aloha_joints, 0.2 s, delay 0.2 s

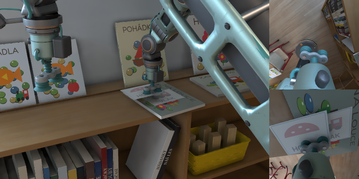R joints 117 27 -36 73 -27 -39 19, 513 -616 46, 0 0 -100, -65 -76 0, 0. L joints 140 -15 39 71 37 -65 5, 564 -37 298, 0 0 -100, 0 -100 0, 40. Torso joints 580. Camera 206 502 551, 29 -87 -39, -95 -32 0
[2.444, -0.255, 0.676, 1.231, 0.638, -1.135, 0.085, 1.00, 2.046, 0.473, -0.636, 1.280, -0.480, -0.687, 0.323, 0.00, 0.580]

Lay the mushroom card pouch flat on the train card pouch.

[2.442, -0.255, 0.674, 1.229, 0.637, -1.136, 0.084, 1.00, 2.028, 0.582, -0.711, 1.277, -0.517, -0.645, 0.201, 0.00, 0.580]
